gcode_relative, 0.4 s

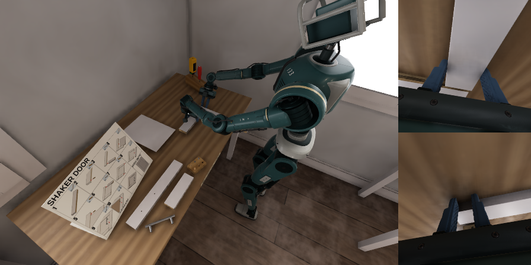R 576 -87 817, -1 42 -91, -100 -1 0, 24. L 573 73 830, 0 -35 -94, 100 1 0, 57. Base. Camera 106 840 1719, 31 -58 -75, -87 -50 2

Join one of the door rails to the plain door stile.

T2 G91 G1 X0.3 Y0.4 Z-11.5 A0.0 B0.0 C0.0 S46.8
